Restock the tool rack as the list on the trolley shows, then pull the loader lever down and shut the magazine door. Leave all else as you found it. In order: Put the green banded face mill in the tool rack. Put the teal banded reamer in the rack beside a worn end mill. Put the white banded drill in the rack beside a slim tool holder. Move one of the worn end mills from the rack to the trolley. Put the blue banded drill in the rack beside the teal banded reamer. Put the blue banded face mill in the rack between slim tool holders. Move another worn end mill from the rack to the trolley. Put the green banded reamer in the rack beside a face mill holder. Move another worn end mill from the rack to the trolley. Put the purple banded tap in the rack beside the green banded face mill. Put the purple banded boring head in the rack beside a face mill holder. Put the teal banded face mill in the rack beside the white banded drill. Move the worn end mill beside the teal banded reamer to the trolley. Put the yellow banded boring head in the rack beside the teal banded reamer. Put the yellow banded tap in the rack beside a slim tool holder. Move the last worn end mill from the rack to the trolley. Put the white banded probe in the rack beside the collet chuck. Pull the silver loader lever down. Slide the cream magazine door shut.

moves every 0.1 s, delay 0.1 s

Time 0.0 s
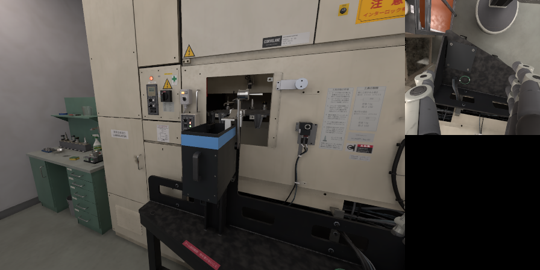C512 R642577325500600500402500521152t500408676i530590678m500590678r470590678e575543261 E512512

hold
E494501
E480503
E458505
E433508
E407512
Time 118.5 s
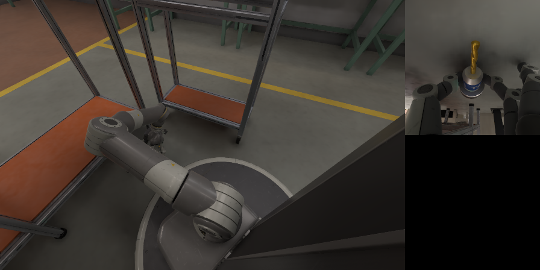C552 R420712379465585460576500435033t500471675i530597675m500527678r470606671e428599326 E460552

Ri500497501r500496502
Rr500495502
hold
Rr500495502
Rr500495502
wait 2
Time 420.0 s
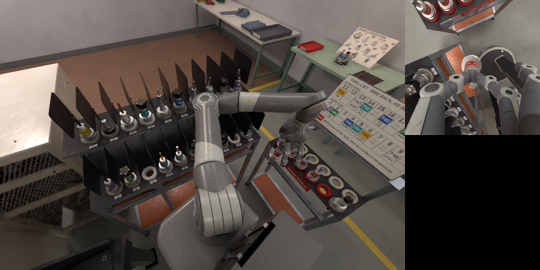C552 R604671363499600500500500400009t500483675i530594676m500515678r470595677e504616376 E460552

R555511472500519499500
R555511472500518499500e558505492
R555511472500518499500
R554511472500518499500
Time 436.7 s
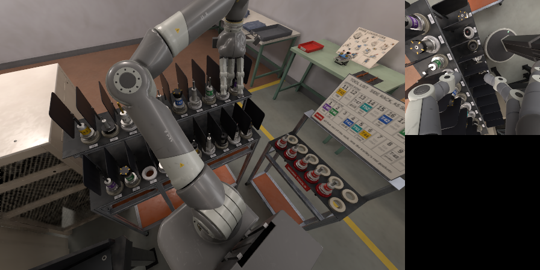C552 R525596400500600500506500400048t500463676i530622659m500535678r470624657e457563338 E460552

R501500501
hold
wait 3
Rt500495502i500502499m500504501r500498502
Rt500480505i500492506m500518503r500489509
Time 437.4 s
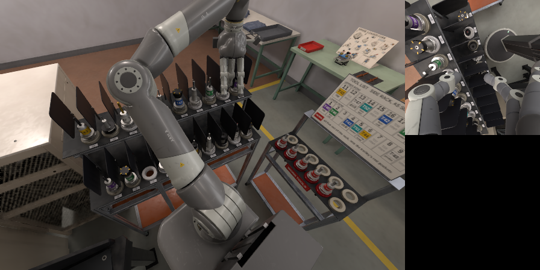C552 R525596400500600500506500400048t500463676i530622659m500535678r470624657e457563338 E460552

Rt500464505i500484511m500539503r500476516
Rt500453499i500475516m500543500r500470518
Rt500459495i500475514m500538496r500476513
Rt500475495
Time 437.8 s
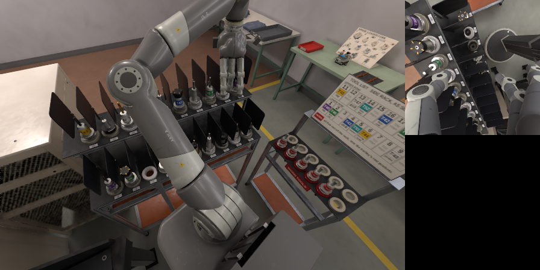C552 R525596400500600500506500400112t500433681i530608669m500569682r470604672e457563338 E460552

Rt500488497i500491504
Rt500495498
Rt500499499i500497500m500499500r500498500
R494498499499500502500t500509499i500489500m500490500r500490500
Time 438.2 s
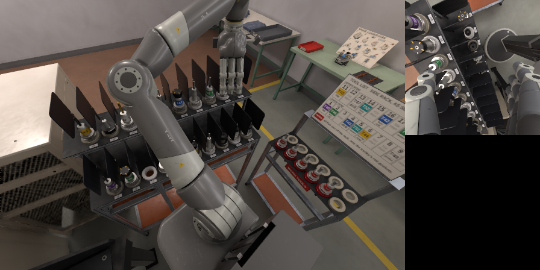C552 R525596400500600500506500400152t500409677i530591678m500590678r470591678e457563338 E460552

R487494498498499505500t500511500i500488500m500488500r500488500
R475487495497498509500t500510499i500489499m500490499r500489499
R463481493496497513500t500508499i500490499m500490499r500489499
R454477492496496516500t500507500i500489500m500489500r500489500e522460468
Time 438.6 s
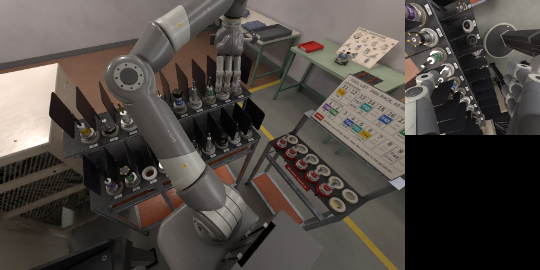C552 R519594399493600497507498400136t500419677i530578678m500578678r470578678e460557333 E460552

R448475491495496518500t500507500i500488500m500488500r500487500e530460467
R446474491494496520500t500507500i500487500m500488500r500487500e537462468
R445473491494495520500t500507499i500488500m500488500r500488500
R446473491494495520500t500508499i500488500m500488500r500487500
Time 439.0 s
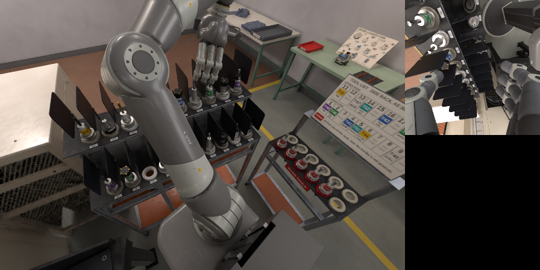C552 R497583395469594489514493401114t500427676i530564678m500564678r470564678e471540319 E460552

R446474490494496520500t500509499i500489500m500489500r500494500
R445474491494496520500t500510500i500495500m500495500r500495500
R443474491494495521500t500511500i500496500m500496500r500496500
R442474491494495521500t500511500
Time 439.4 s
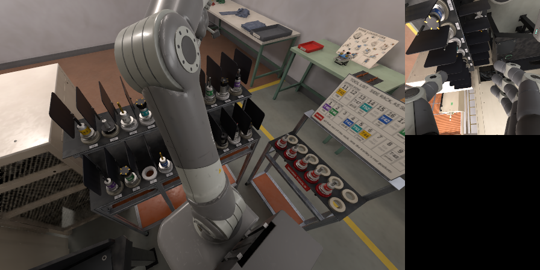C552 R472571391445581478523490403093t500436676i530551678m500552678r470554678e486531312 E460552

R442474491493496521500t500502500r500498500
R441473490493496522500t500510500i500493500m500493500r500493500
R441474490494496522500t500505500i500499500m500499500r500499500
R441474491494496521500t500510500i500496500m500495500r500495500
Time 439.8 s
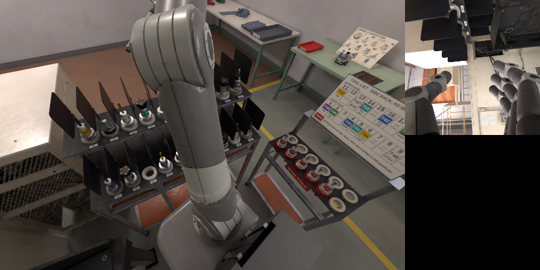C552 R446559386426559467533489406082t500444676i530549678m500549678r470550678e491530311 E460552

R441475491493496521500t500501500i500503500m500503500r500502500
R441475491493496521500
R441475491493496521500m500503500
R444476492494496520500
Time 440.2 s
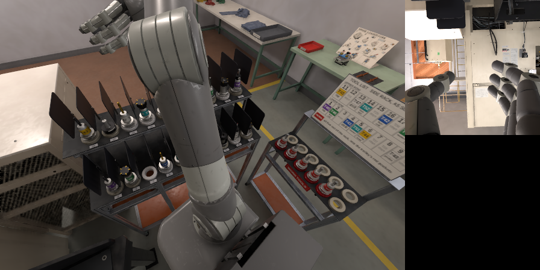C552 R420547382415531457542492410075t500450676i530548678m500548678r470548678e488531313 E460552

R449479493495497518500
R460483494495498515500
R472488496496499511500
R485493499498499506500
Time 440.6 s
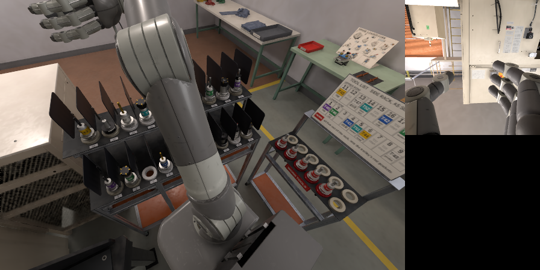C552 R399537378413506451549496413077t500449676i530549678m500549678r470549678e482534316 E460552

R495498500499500503500
hold
hold
hold
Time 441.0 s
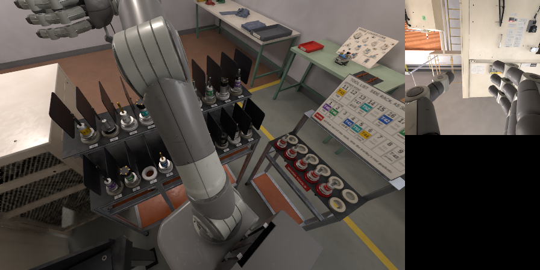C552 R395536377413500450550498413077t500449676i530549678m500549678r470549678e480535316 E460552

E510494
E534479
E567458
E599438
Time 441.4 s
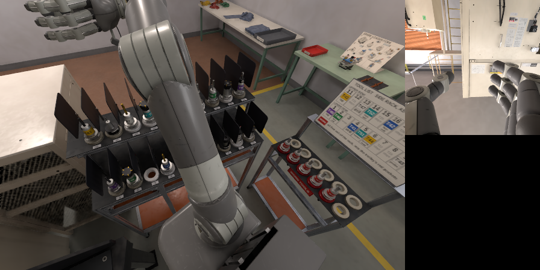C550 R401536382411500454546498411077t500449676i530549678m500549678r470549678e484536317 E462550

E620425
E627421
E616427
E591443
